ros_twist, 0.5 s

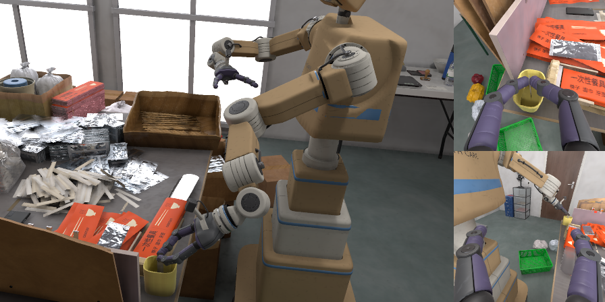R 330 -92 288, -35 93 -7, 93 36 0, 126, tips 0 -74 146, 0 74 147. L 439 592 103, 80 17 -57, 21 -98 0, 0, tips 0 8 146, 0 -7 147. Camera 291 1254 725, 3 -89 -46, -99 -7 7

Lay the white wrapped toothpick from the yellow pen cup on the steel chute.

right_twist: {linear: {x: 0.000, y: 0.000, z: 0.000}, angular: {x: 0.00, y: 0.00, z: 0.00}}
right_gripper: {position: 0.126}
right_thumb: {thumb_x: 0.000, thumb_y: 0.000, thumb_z: 0.000}
right_index: {index_x: 0.000, index_y: 0.000, index_z: 0.000}
left_twist: {linear: {x: -0.001, y: 0.001, z: 0.064}, angular: {x: 0.00, y: 0.00, z: 0.00}}
left_gripper: {position: 0.000}
left_thumb: {thumb_x: 0.000, thumb_y: -0.016, thumb_z: -0.006}
left_index: {index_x: 0.000, index_y: 0.018, index_z: -0.011}
